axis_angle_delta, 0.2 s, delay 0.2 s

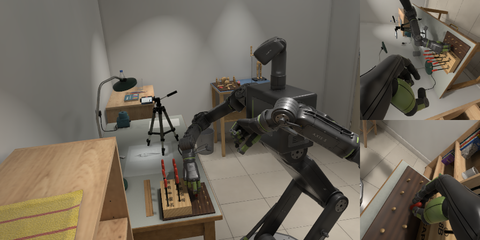R 406 -72 51, -1 -2 -100, 22 98 -2, 4, tips 15 37 124, 24 55 125, 6 56 125, -9 40 58, -21 40 53. L 373 263 401, 65 -18 -74, 28 96 2, 10, tips 18 -29 106, 18 -64 108, 7 -44 74, -10 -40 66, -21 -39 60. Base. Camera 788 1033 837, -27 -90 -34, -94 32 -8

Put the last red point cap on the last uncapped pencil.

right position: 0.0 0.3 4.0; rotation: -0.51 0.48 -0.71 0.1; gripper: 0.0; thumb: 0.1 1.1 -0.4; index: -0.2 -0.5 -0.2; middle: 0.0 -0.5 -0.2; ring: -0.1 0.1 -0.2; little: 0.0 0.1 -0.2
left position: 0.0 0.0 0.0; gripper: 1.0; thumb: 0.0 0.0 0.0; index: 0.0 0.0 0.0; middle: 0.0 0.1 0.0; ring: 0.0 0.0 0.0; little: 0.0 0.0 0.0
base: 0.0 0.0 0.0
